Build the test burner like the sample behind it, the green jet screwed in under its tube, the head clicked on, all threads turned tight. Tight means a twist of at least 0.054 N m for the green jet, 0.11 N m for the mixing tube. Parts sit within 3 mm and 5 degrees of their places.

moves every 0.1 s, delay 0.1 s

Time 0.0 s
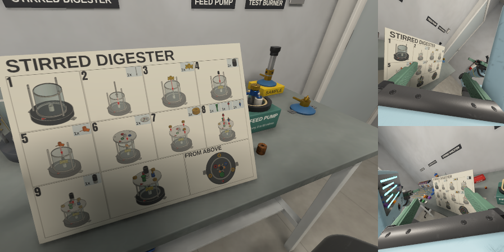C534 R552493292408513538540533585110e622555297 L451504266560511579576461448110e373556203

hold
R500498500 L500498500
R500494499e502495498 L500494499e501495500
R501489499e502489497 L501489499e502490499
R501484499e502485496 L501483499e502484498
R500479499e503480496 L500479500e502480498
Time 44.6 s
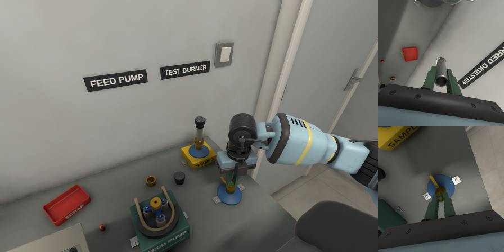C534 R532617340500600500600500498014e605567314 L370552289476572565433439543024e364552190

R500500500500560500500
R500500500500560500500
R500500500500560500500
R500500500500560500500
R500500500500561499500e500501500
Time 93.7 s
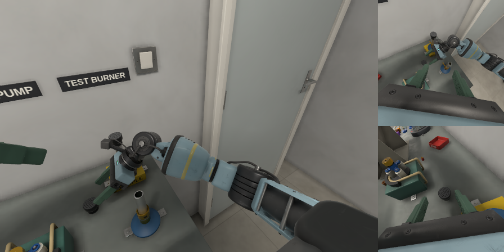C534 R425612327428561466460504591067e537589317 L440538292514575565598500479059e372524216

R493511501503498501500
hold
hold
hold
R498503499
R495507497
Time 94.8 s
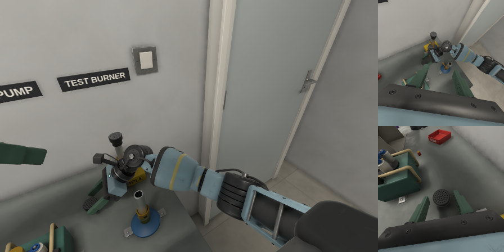C534 R417623324428561466457500590053e527591312 L440538292514575565598500479059e372524216

R497506499
R499502500
hold
R500499500500500500460
R500500500500500500460
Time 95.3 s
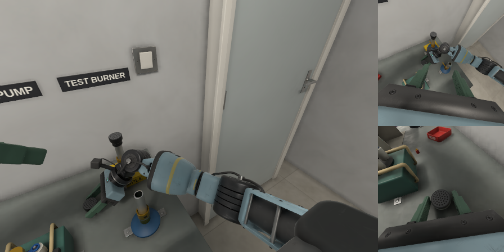C534 R416626324428561466457500590046e526592311 L440538292514575565598500479059e372524216

R500500500500500500460
hold
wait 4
R500496500
R501490500
R505480500
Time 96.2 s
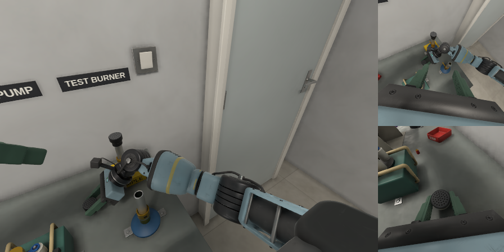C534 R416624323428561466457500590040e527591312 L440538292514575565598500479059e372524216

R510472500
R518465501
R526461500
R532460500
R536462499500499500500
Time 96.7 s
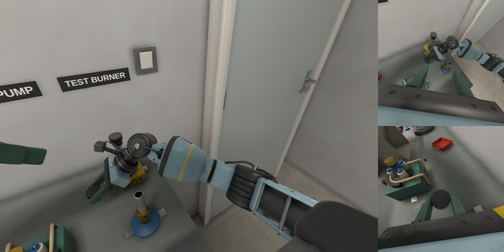C534 R427605324428561466458500591040e539588318 L440538292514575565598500479059e372524216

R539465499
R540467499
R541469499
R543471499
R544473499
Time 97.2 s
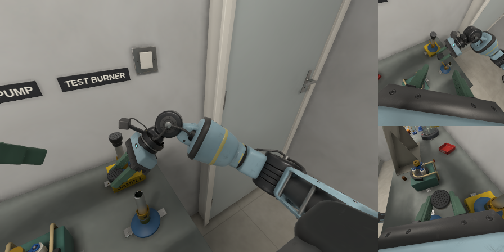C534 R447590323428561466457500590040e554584323 L440538292514575565598500479059e372524216

R544477498499499501500
R544484497
R542493496500499500500
R534502496
R525510496
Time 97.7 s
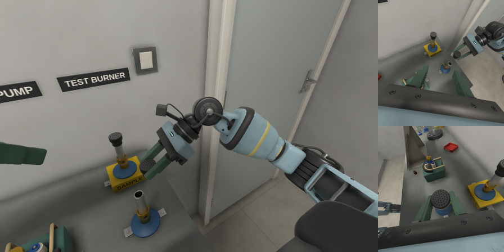C534 R470581322428561466456500590040e575581322 L440538292514575565598500479059e372524216

R514512496
R506510498
R501506499
hold
hold
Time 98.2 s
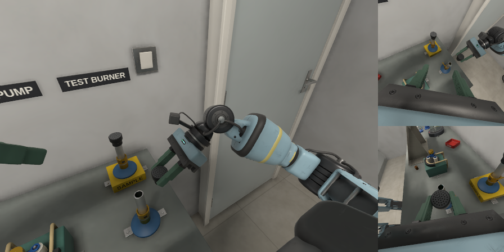C534 R475586320428560465456500590040e583582319 L440538292514575565598500479059e372524216

hold
R496501498
R490502495
R482503491
R476504489
R475505488
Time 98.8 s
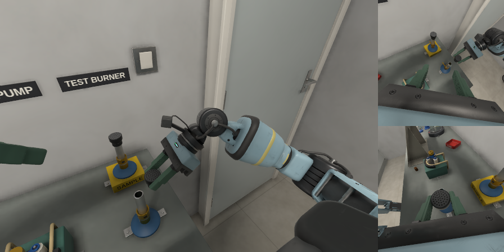C534 R468587317429560465456500590040e577584320 L440538292514575565598500479059e372524216

R478504490500500500500
R486505493
R493506496
R497508498
R499509499
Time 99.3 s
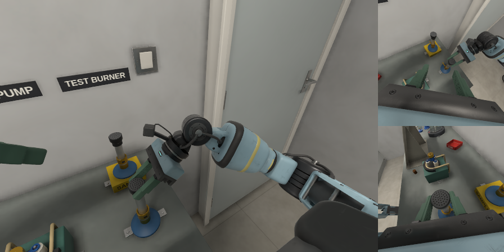C534 R461590313429560465456500590040e571586320 L440538292514575565598500479059e372524216

R500510500
R500510501
R500513501
R500515501
R499518501
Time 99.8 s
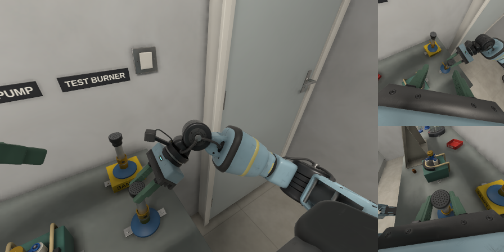C534 R461593314427559465456499590040e572588319 L440538292514575565598500479059e372524216

R499521501
R500519501
R500520501
hold
R500520501
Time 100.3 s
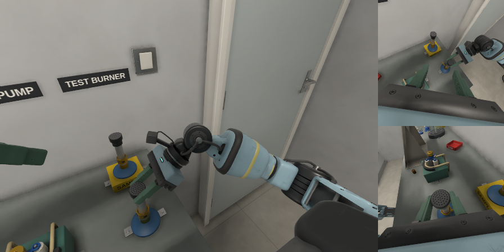C534 R461594314426557465456499590040e573589319 L440538292514575565598500479059e372524216

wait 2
R500518501
R500515501
R500510501
R500504501
R500501501
R500499501
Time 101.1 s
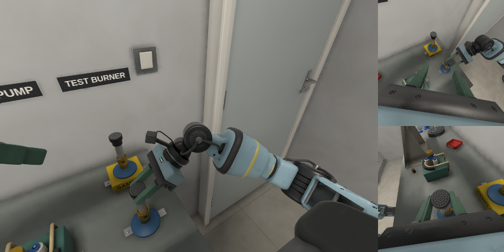C534 R462594313427559465456499590040e573588319 L440538292514575565598500479059e372524216

R500498501
hold
hold
R500498500500500500518
hold
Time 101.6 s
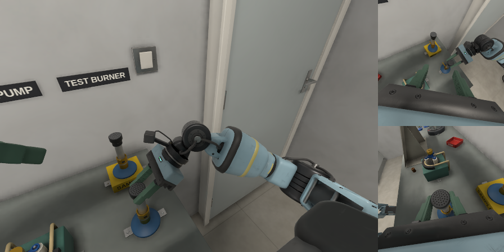C534 R461593313428560465456500590047e572588319 L440537292514575565598500479059e372523216

R500500500
hold
R502500501
R504498502
R509494503500500500507
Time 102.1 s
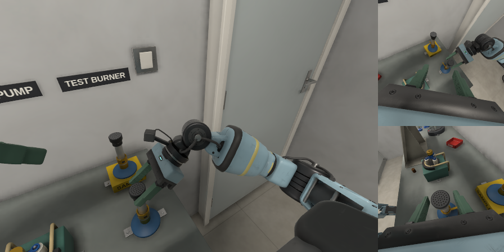C534 R462593314428560465456500590058e573587319 L440538292514575565598500479059e372524216

R514489505
R520484504500500500513
R525481500
R528480494500500500503
R529480487
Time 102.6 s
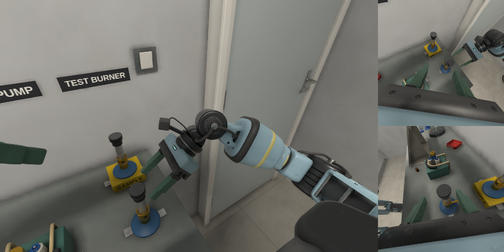C534 R473584314428560465456500590075e582582319 L440538292514575565598500479059e372524216

R530480481
R530481477
R528483478
R525486481
R519490486
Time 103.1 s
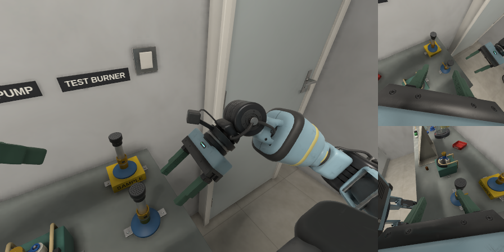C534 R489575304428561465456500590075e597575315 L440538292514575565598500479059e372524216

R512493491
R506496495
hold
hold
R500500500
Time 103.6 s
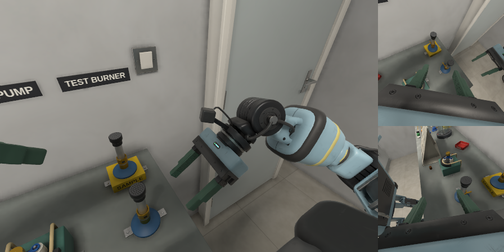C534 R492573301428560465456500590075e601573314 L440538292514575565598500479059e372524216

hold
hold
hold
hold
hold
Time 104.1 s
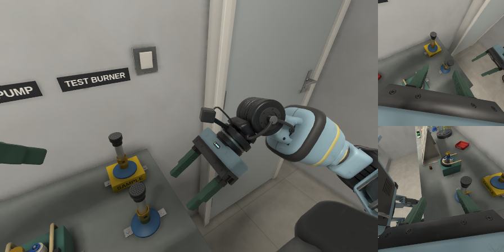C534 R492573301429560465456500590075e601573314 L440538292514575565598500479059e372524216

hold
hold
hold
hold
hold
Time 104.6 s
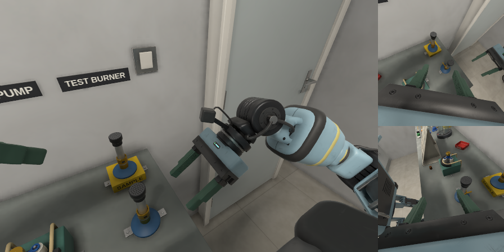C534 R492573301429560465456500590075e601573314 L440538292514575565598500479059e372524216

done
